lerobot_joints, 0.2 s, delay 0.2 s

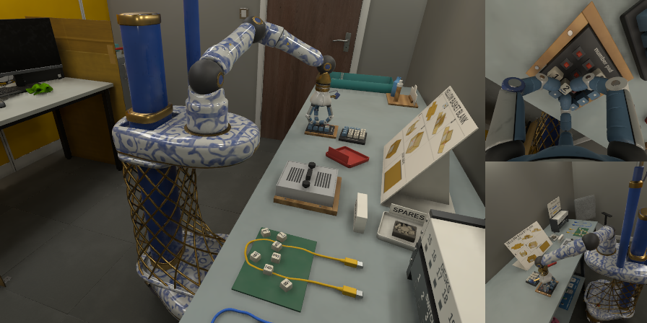R joints -86 66 -58 85 60 64 88, 388 425 28, -1 0 -100, 30 -95 0, 18, tips 0 -18 132, 15 7 132, -15 8 132. Torso joints 547. Base. Camera 492 -889 521, -28 83 -48, 94 33 2
{"j1.pos": -86.3, "j2.pos": 66.1, "j3.pos": -58.2, "j4.pos": 84.6, "j5.pos": 60.0, "j6.pos": 64.1, "j7.pos": 88.3, "grip.pos": 13, "thumb_x.pos": 0.0, "thumb_y.pos": -18.0, "thumb_z.pos": 131.9, "index_x.pos": 14.5, "index_y.pos": 6.9, "index_z.pos": 131.8, "middle_x.pos": -15.0, "middle_y.pos": 8.0, "middle_z.pos": 132.2, "t1.pos": 547.2, "forward.pos": 0.0, "left.pos": 0.0, "turn_left.pos": 0.0}

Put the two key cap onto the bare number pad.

{"j1.pos": -86.5, "j2.pos": 66.0, "j3.pos": -58.1, "j4.pos": 84.8, "j5.pos": 60.0, "j6.pos": 63.9, "j7.pos": 87.8, "grip.pos": 16, "thumb_x.pos": 0.0, "thumb_y.pos": -20.6, "thumb_z.pos": 132.1, "index_x.pos": 16.1, "index_y.pos": 8.0, "index_z.pos": 132.0, "middle_x.pos": -17.4, "middle_y.pos": 9.2, "middle_z.pos": 132.3, "t1.pos": 547.2, "forward.pos": -0.1, "left.pos": -0.1, "turn_left.pos": 0.0}
